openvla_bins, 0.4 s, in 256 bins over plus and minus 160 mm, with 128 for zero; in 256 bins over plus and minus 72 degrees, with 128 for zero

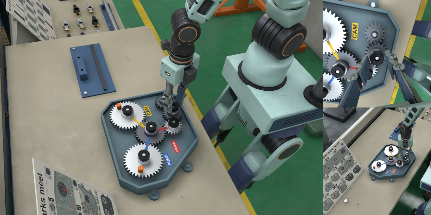R 39 -16 980, -7 65 76, 71 -50 49, 38. Base. Camera 828, 7 -65 -75

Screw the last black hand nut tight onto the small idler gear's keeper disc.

128 128 128 128 128 128 34 128 128 128
